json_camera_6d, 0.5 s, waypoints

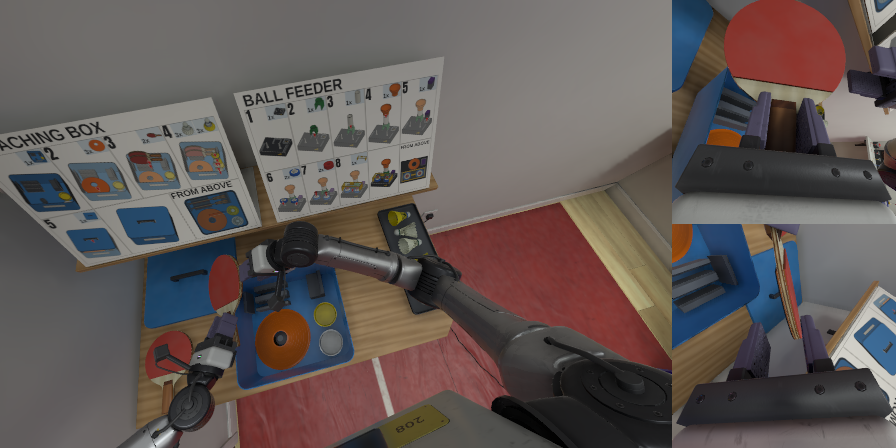R -202 117 596, -74 43 52, -63 -16 -76, 36. L -275 243 611, 6 -72 69, 74 -43 -51, 29. Base. Head -21 67. Camera 1744, 0 -40 -92
{"right": {"position": [-0.202, 0.117, 0.596], "rotation": [0.249, 0.887, -0.389, -0.625, -0.159, -0.764], "gripper": 0.036}, "left": {"position": [-0.275, 0.243, 0.611], "rotation": [-0.668, -0.541, -0.512, 0.742, -0.431, -0.513], "gripper": 0.029}, "base": [0.000, 0.000, 0.000], "head": [-0.359, 1.162]}

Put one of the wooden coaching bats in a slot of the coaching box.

{"right": {"position": [-0.243, 0.133, 0.619], "rotation": [0.297, 0.892, -0.340, -0.593, -0.107, -0.798], "gripper": 0.036}, "left": {"position": [-0.273, 0.240, 0.609], "rotation": [-0.667, -0.538, -0.515, 0.743, -0.427, -0.515], "gripper": 0.012}, "base": [0.000, 0.000, 0.000], "head": [-0.359, 1.162]}
